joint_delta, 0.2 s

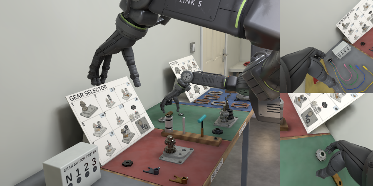R joints 39 45 -28 76 65 -64 -21, 603 -333 61, -1 1 -100, 88 47 -1, 62, tips 13 2 105, 20 76 105, 5 77 105, -8 34 55, -18 33 50. L joints 54 120 -29 116 113 -70 10, 348 450 396, 0 0 -100, -100 0 0, 81, tips 13 10 103, 18 -89 104, 3 -90 105, -11 -90 102, -24 -88 86. Torso joints 799. Base. Camera -10 921 514, 52 -82 -24, -85 -53 -6

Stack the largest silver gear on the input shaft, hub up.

R557419471368482534429501t500500500i499501500m500500500r500500500l500500500 L501501499500501500499500 B500500500
